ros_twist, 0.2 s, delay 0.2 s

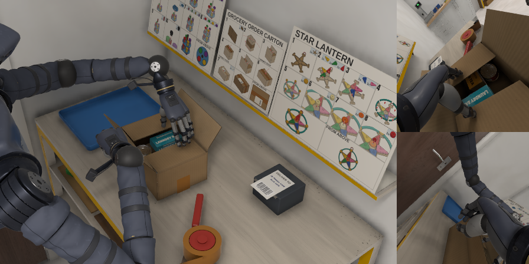R 353 81 1003, 16 51 -85, -13 86 49, 11, tips 15 34 125, 21 60 126, 3 60 126, -13 60 122, -28 62 110. L 584 124 953, 0 0 -100, -5 100 0, 96, tips 15 10 123, 21 -104 125, 4 -107 126, -13 -107 122, -28 -104 102. Base. Camera 29 -1054 1993, 38 68 -62, 88 -48 0

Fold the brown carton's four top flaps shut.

right_twist: {linear: {x: 0.152, y: -0.009, z: 0.005}, angular: {x: 0.00, y: 0.00, z: 0.00}}
right_gripper: {position: 0.011}
right_thumb: {thumb_x: 0.000, thumb_y: 0.000, thumb_z: 0.000}
right_index: {index_x: 0.000, index_y: 0.000, index_z: 0.000}
right_middle: {middle_x: 0.000, middle_y: 0.000, middle_z: 0.000}
right_ring: {ring_x: 0.000, ring_y: 0.000, ring_z: 0.000}
right_little: {little_x: 0.000, little_y: 0.000, little_z: 0.000}
left_twist: {linear: {x: 0.000, y: 0.000, z: 0.000}, angular: {x: 0.00, y: 0.00, z: 0.00}}
left_gripper: {position: 0.096}
left_thumb: {thumb_x: 0.000, thumb_y: 0.000, thumb_z: 0.000}
left_index: {index_x: 0.000, index_y: 0.000, index_z: 0.000}
left_middle: {middle_x: -0.002, middle_y: 0.001, middle_z: -0.005}
left_ring: {ring_x: 0.000, ring_y: 0.000, ring_z: 0.000}
left_little: {little_x: 0.000, little_y: 0.000, little_z: 0.000}
cmd_vel: {linear: {x: 0.000, y: 0.000}, angular: {z: 0.00}}
